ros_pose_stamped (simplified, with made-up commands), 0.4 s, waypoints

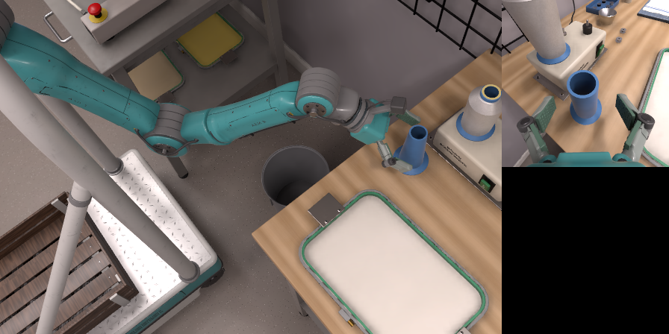R 846 -607 966, 48 -64 -60, -80 -60 0, 96. Camera 408 -879 1917, 15 42 -89, 79 -60 -15
pose: {position: {x: 0.8456, y: -0.6066, z: 0.9655}, orientation: {x: 0.799, y: -0.399, z: 0.402, w: 0.201}}
gripper: {position: 0.0960}

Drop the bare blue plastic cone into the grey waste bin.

pose: {position: {x: 0.8502, y: -0.6147, z: 0.9641}, orientation: {x: 0.799, y: -0.399, z: 0.403, w: 0.202}}
gripper: {position: 0.0755}
